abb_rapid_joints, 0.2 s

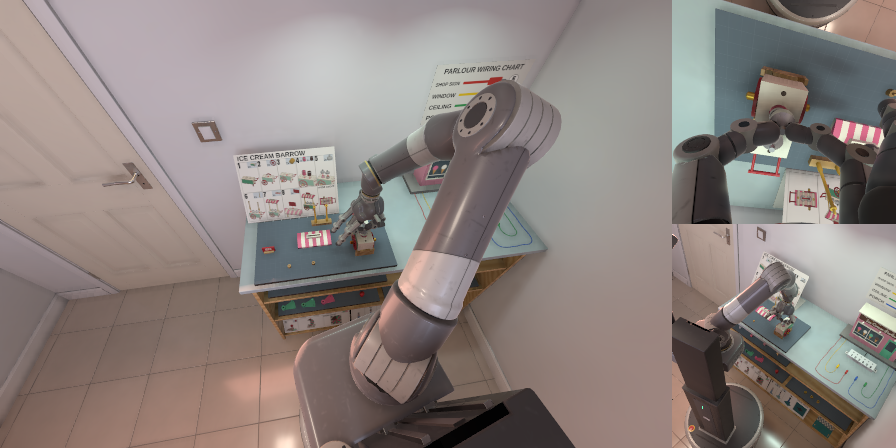R joints 57 38 41 117 -49 46 -92, 500 -176 131, 1 3 -100, 4 100 3, 5, tips 0 -17 158, 30 110 168, 0 11 160, -30 110 168. Torso joints 869. Base. Head -21 52. Camera 10 127 882, 58 -23 -78, -36 -93 0
MoveAbsJ [57.3,38.2,41.4,116.8,-48.7,45.6,-91.9], vmax, fine, tool0;
g_MoveTo 4.6;
Set_thumb [0.0,-16.6,157.6];
Set_index [30.3,110.1,167.6];
Set_middle [0.0,11.3,160.2];
Set_ring [-30.3,110.1,167.6];
Set_torso [868.8];
Set_base [0.0,0.0,0.0];
Set_head [-21.3,51.7];

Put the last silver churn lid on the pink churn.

MoveAbsJ [57.1,38.5,40.8,116.6,-49.3,45.4,-92.2], vmax, fine, tool0;
g_MoveTo 0.0;
Set_thumb [0.0,-14.7,156.8];
Set_index [30.3,110.2,167.5];
Set_middle [0.0,8.4,159.0];
Set_ring [-30.3,110.2,167.5];
Set_base [-0.1,0.0,0.0];
Set_head [-21.2,51.7];
